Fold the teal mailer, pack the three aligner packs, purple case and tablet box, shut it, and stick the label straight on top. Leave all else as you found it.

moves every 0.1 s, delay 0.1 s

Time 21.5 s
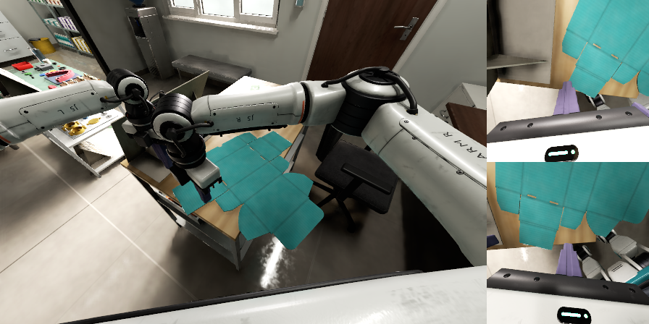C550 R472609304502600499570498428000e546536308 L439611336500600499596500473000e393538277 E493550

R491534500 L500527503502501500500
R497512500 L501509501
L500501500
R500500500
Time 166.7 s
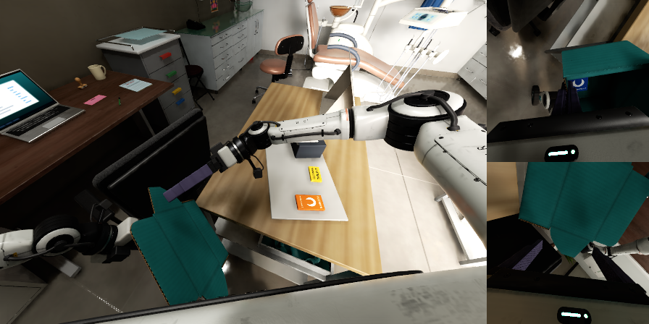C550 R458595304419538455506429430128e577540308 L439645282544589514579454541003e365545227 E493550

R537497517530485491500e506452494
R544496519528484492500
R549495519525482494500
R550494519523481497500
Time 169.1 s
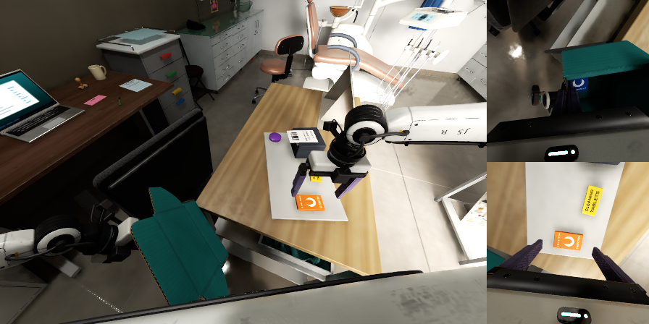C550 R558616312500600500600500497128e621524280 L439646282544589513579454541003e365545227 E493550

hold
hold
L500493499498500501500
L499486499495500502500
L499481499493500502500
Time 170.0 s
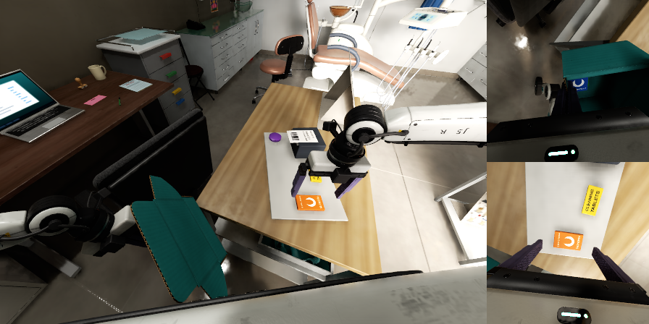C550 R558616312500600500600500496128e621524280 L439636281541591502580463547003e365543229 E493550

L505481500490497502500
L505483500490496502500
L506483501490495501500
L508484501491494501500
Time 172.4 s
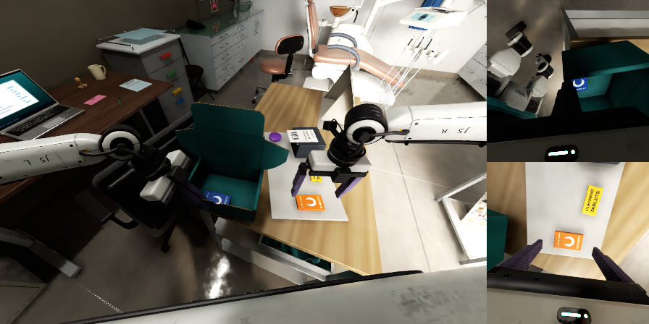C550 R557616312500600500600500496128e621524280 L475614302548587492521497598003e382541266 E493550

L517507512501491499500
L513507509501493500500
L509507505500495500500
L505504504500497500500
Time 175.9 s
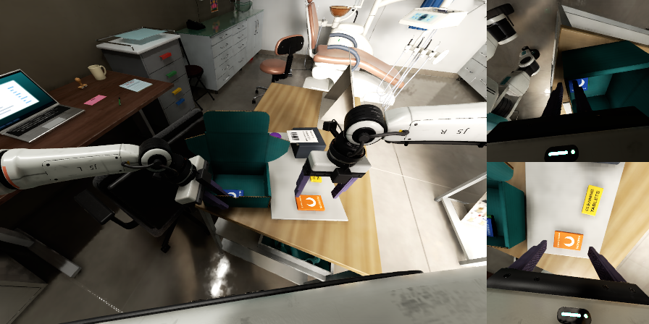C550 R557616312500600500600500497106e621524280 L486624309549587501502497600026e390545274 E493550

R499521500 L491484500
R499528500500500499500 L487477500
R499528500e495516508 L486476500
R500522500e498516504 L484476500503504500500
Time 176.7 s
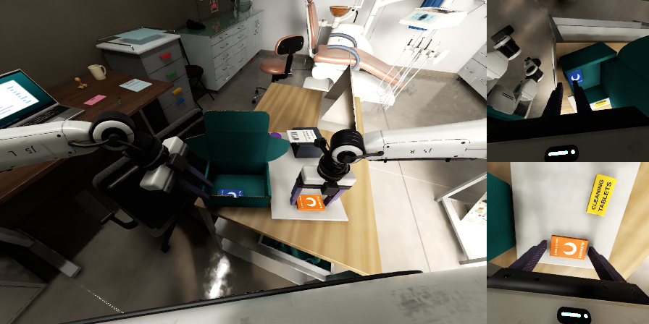C550 R557631313500600500600500496106e619531284 L473606310547588505521483596026e381536265 E493550

L476489502517526509500
L478493502517527510500
L479496502516527511500
L480498502516526511500
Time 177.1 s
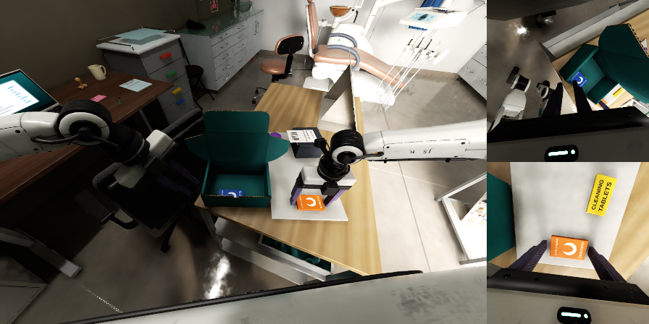C550 R557631313500600500600500496106e619531284 L464602310539591511555467577026e377533259 E493550

L481499502516525512500
L481500503515525512500e496494492
L481500503515526512500e494494489
L481500503515525512500
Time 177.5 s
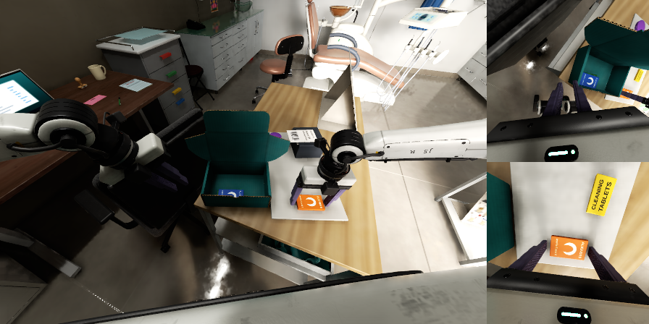C550 R557631312500600500600500496106e619531284 L454601312528594521587466535026e374531255 E493550

L483499503515524512500
L486500502512520510500
L491500501508513507500
L495500501505507504500
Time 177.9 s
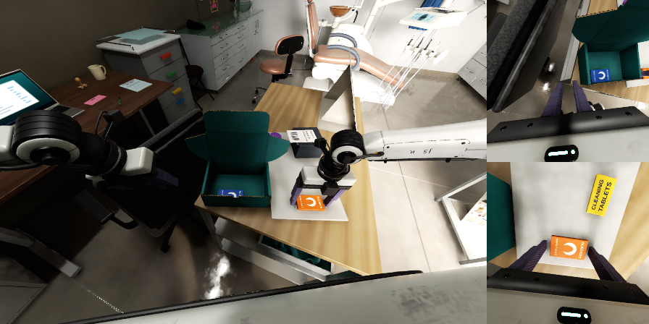C550 R557631313500600500600500496106e619531284 L447601313522592532597478499026e371531249 E493550

L498500501502503501500
hold
L500500500
hold
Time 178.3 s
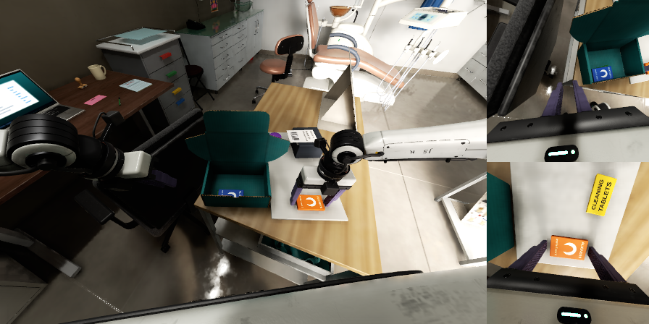C550 R557631313500600500600500496106e619531284 L446601313521592534598480494026e370532248 E493550

hold
R500500500500500500477
hold
hold
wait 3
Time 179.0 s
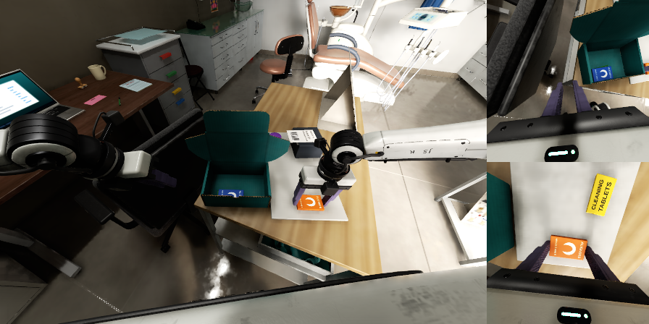C550 R557631313500600500600500496088e619531284 L446601313521592534598480494026e370532248 E493550

R496489500
R489468501
R480454502
R470451502
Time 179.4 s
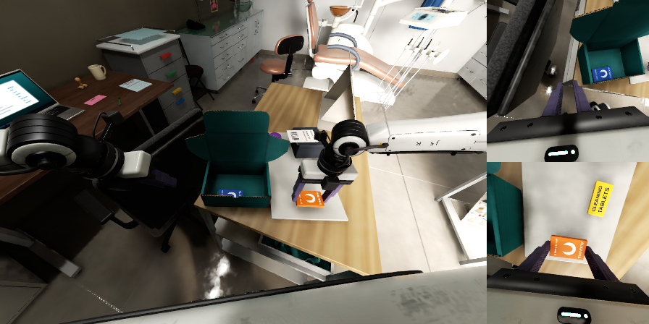C550 R555625313500600500600500496088e618529284 L446601313521592534598480494026e370532248 E493550

R458459504
R447474505e459481531
R441488506e450486533
R438495507e447492530
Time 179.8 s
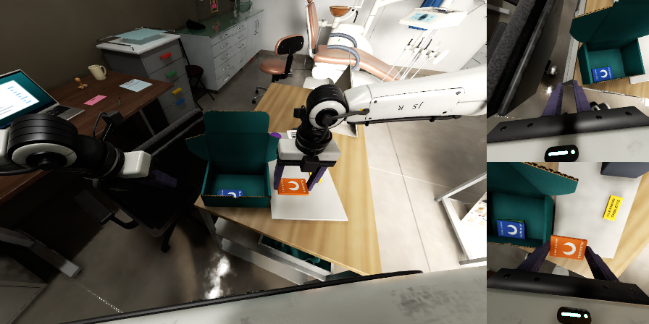C550 R534607314501600500600499496088e606521293 L446602313521592534598480494026e370532248 E493550

R437499506
R437500507
R438504507
R441510506
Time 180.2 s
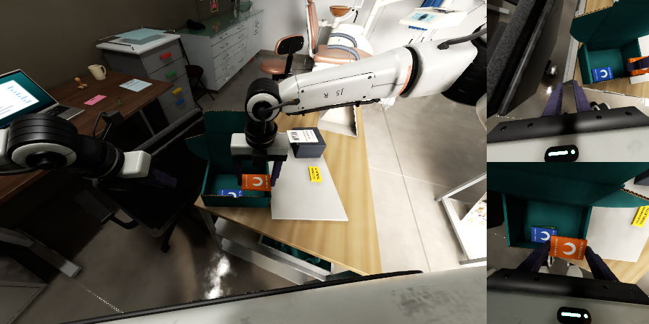C550 R510606317501600499600499496088e581519305 L446601313521592534598480494026e371532248 E493550

R453522505
R471537503e471519504
R487542502
R496534502
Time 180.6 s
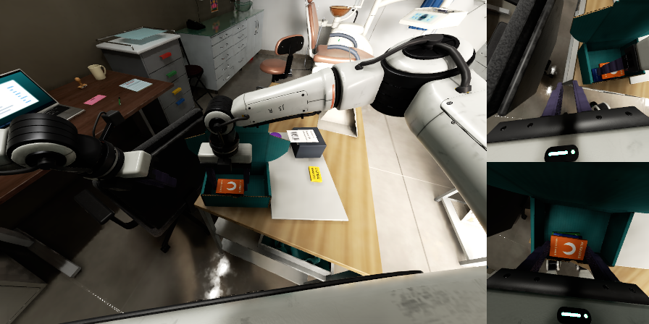C550 R490615318501600499600499496088e560525309 L447601313521592534598480494026e371531248 E493550

R500522501
R501513501
R501507501
hold
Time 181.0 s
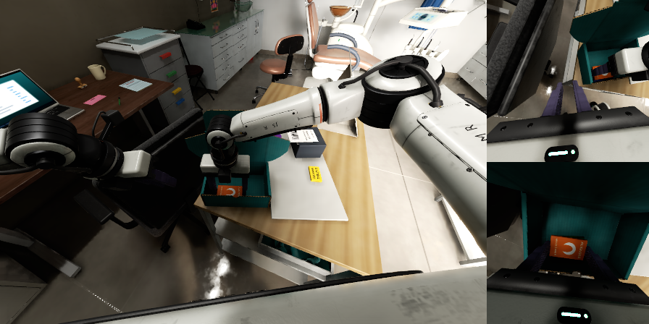C550 R489626319500600500600500496088e558531309 L446601313521592534598480494026e370531248 E493550

R500501500
hold
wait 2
R500499500500499500519
hold
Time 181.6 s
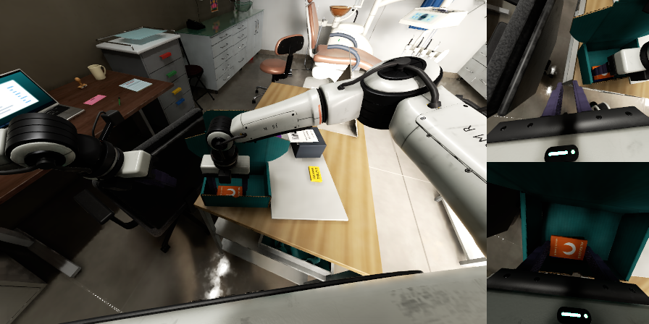C550 R489627319500600500600500497088e558532309 L446601313521592534598480494026e370531248 E493550

R500500500
hold
hold
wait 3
R500502500501500500500
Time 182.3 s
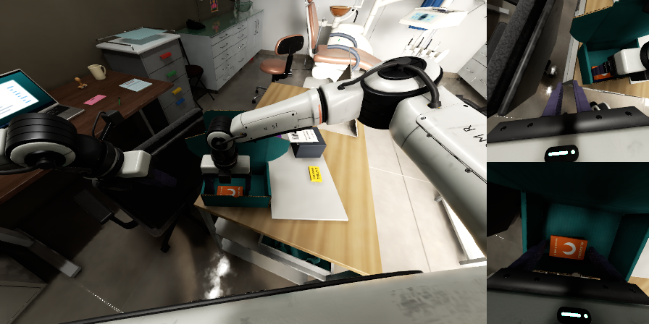C550 R489627319500600500600500497107e558532309 L446601313521592534598480494026e370531248 E493550

R500506499503500500500
R499509498504500500500
R499509499504500500500
R500508499503500500500
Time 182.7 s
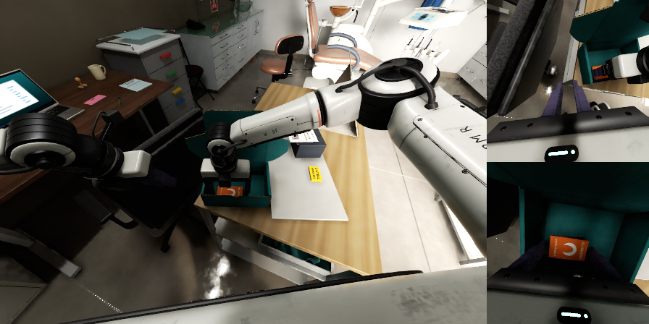C550 R488629318500600504600500497107e557532309 L446601313521592534598480494026e370531248 E493550

R500505499502500500500
R499503499
hold
hold
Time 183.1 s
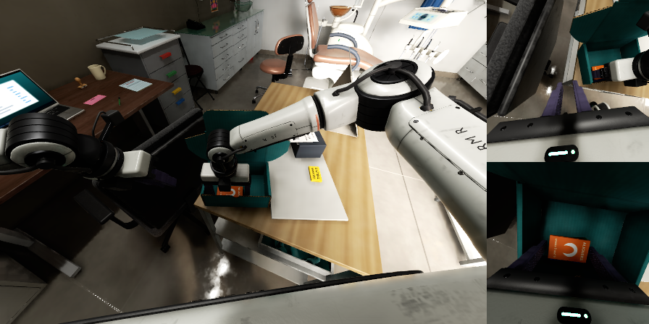C550 R488631318500600507600500497107e556533309 L446601313521592534598480494026e370531248 E493550

hold
R501500501500500500476
hold
R500500500
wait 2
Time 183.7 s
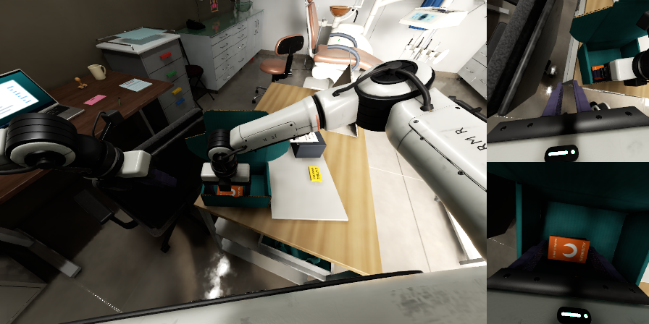C550 R489632318500600507600500497107e556533309 L446601313521592534598480494026e370531248 E493550

hold
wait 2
R500500502
R500499506500500500504
R499499510
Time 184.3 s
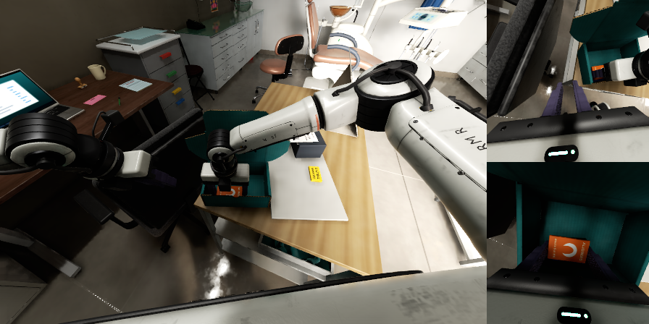C550 R488632319500600507600500497090e556533309 L446601313521592534598480494026e370531248 E493550

R499499513
R499500513
R500500514
R500500511
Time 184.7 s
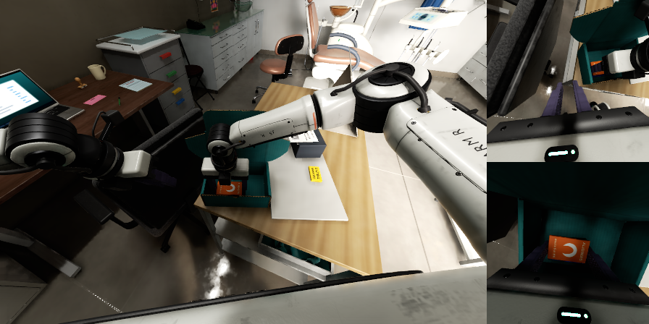C550 R488631323500600506600500497090e556534309 L446601313521592534598480494026e370531248 E493550

R500500506
hold
R500500501
hold
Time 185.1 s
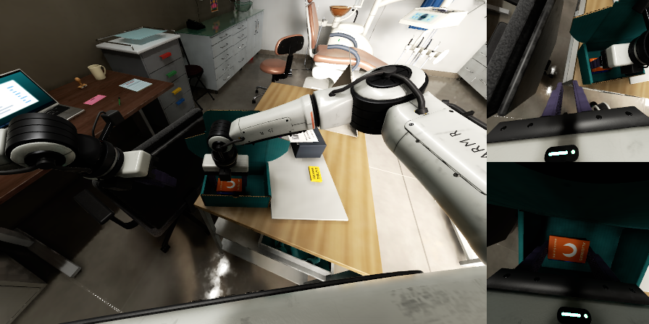C550 R488631327500600507600500497090e556534309 L446601313521592534598480494026e370531248 E493550

hold
hold
hold
R500500500500500500514
R500500500500500500511
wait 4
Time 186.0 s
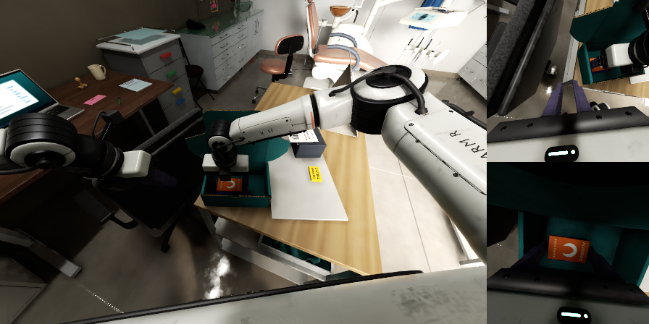C550 R488631327500600507600500497101e556534309 L446601313521592534598480494026e370531248 E493550

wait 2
R500489500
R500470499
R502454495500502501500
R505446488499505501500e516464496
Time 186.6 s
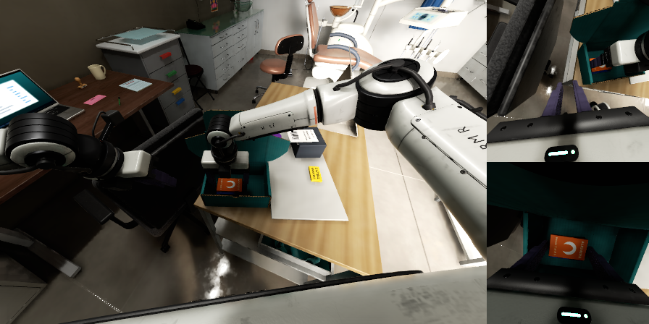C550 R488628327500600507600500497101e557531309 L446601313521592533598479494026e370531248 E493550

R520452483498514503500e531469495
R541467482496526507500e559479491
R558483484494535510500e578491484
R565493486494539511500e584499474
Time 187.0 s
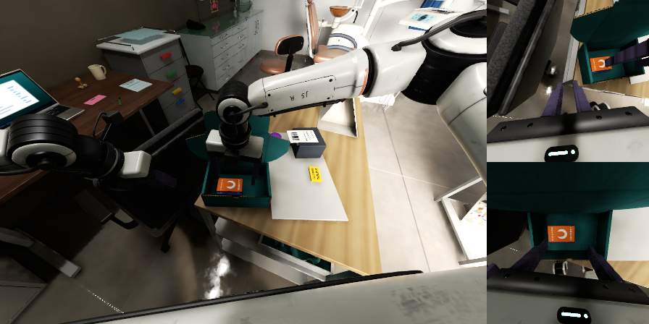C550 R498606321495600505597506475101e573519307 L447602313522592534598479494026e371532248 E493550

R565497488494540511500e584504463
R564498491493540511500
R561498497493540511500
R558499503493540511500
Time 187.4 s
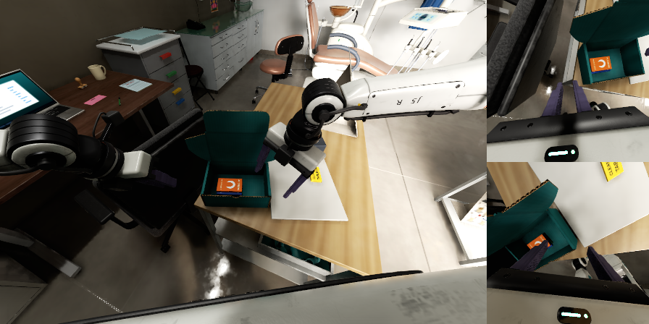C550 R525603316480598504564517425101e609520291 L446601313522592534598479494026e370532248 E493550

R555499509493540511500
R553499514493540510500
R549500525494540510500
R543500539494539510500
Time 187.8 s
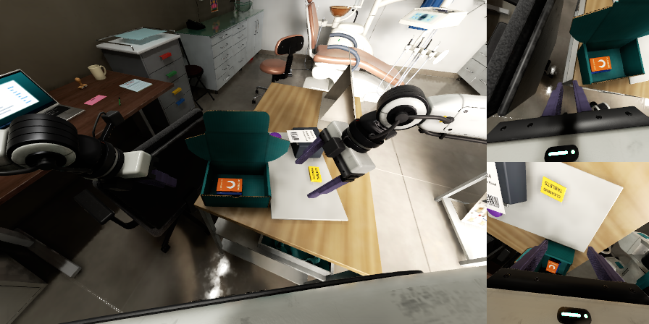C550 R549602319467594511507514401101e630529267 L446601313522592534598479494026e370532248 E493550

R532500553495534509500e498498503
R517499565496527507500
R502499571498520505500
R489501570499515503500
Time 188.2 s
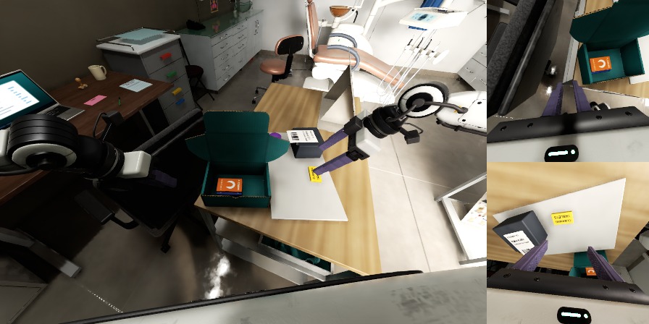C550 R563602341462590522456503410101e631530266 L446602313521592534598480494026e370532248 E493550

R479501567500509502500e461495553
R470502563501505501500e455497551
R464502560e448503550
R461501558501500499500e441507545
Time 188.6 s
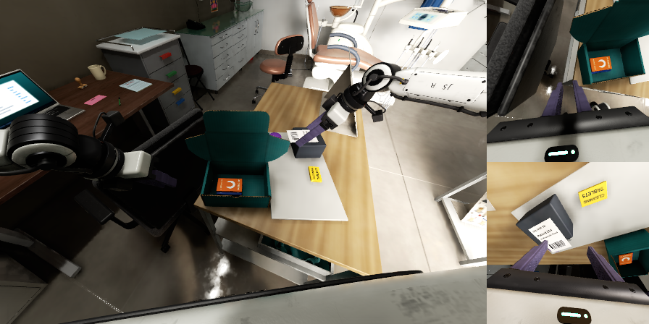C550 R556603370462589525442499419101e615528288 L446601313521592534598480494026e370532248 E493550

R463507551
R468517540
R477522526
R485518513
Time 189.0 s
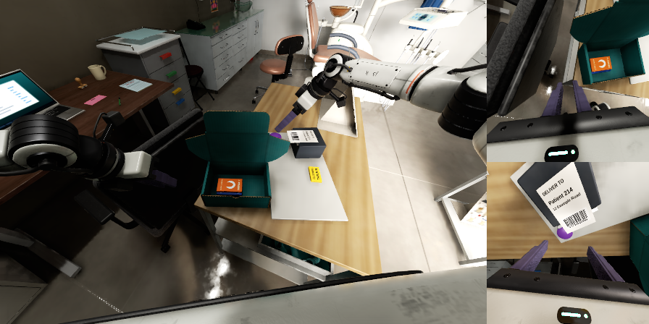C550 R541606392463589525442498419101e589534304 L446602313521592534598480494026e371532248 E493550

R492512505
hold
hold
hold
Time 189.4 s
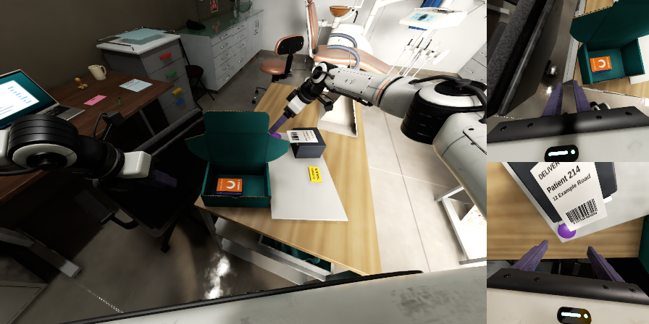C550 R537612395463589526442499419101e582538307 L446602313521592534598480494026e370532248 E493550

hold
hold
R501512501500500500475
R502524503
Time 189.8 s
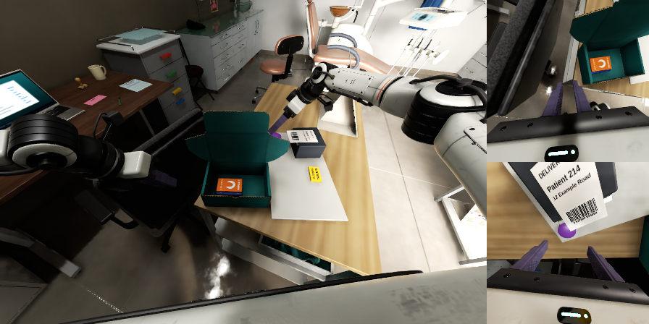C550 R537612396463589526442500419101e582538307 L446602313521592534598479494026e370532248 E493550

R502529503 L500500500
R502526502
R502523501
R500520501
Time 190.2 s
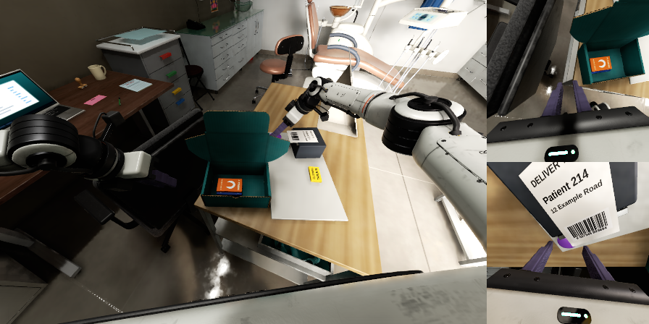C550 R538624396463589526442499419076e578545307 L446602313521592534598480494026e370532248 E493550

R500515501
R500510500
hold
R500501500
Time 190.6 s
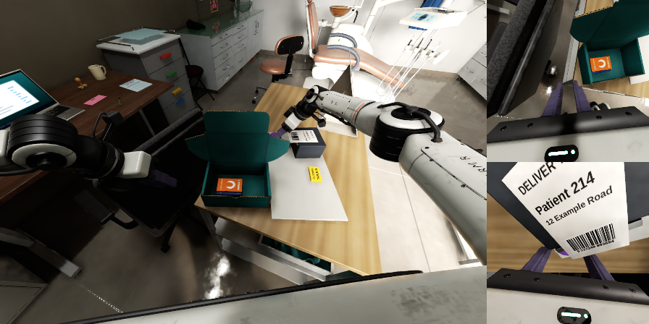C550 R538630397463589526442500419076e574550307 L446602313521592534598480494026e370532248 E493550

hold
hold
hold
R500500500500500500474
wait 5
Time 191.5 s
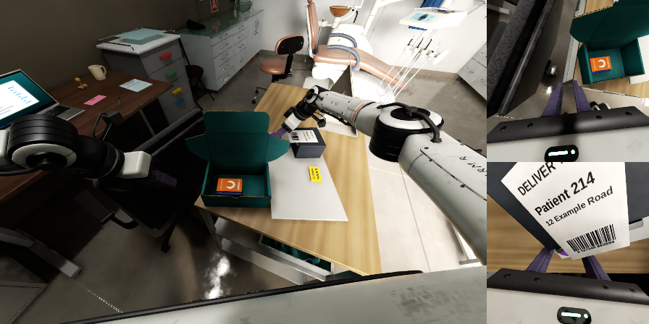C550 R538630397463589526442500419057e574550307 L446602313521592534598480494026e370532248 E493550

hold
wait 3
R500492500
R500478500
R501466500
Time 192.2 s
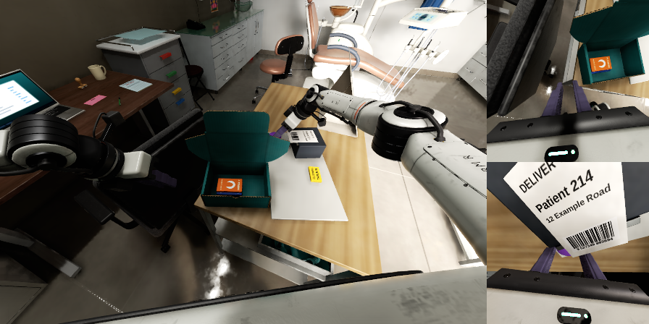C550 R538627397463589526442500419056e575549307 L446602313521592533598479494026e370532248 E493550

R501462499
R502459496
R505455490
R513462480
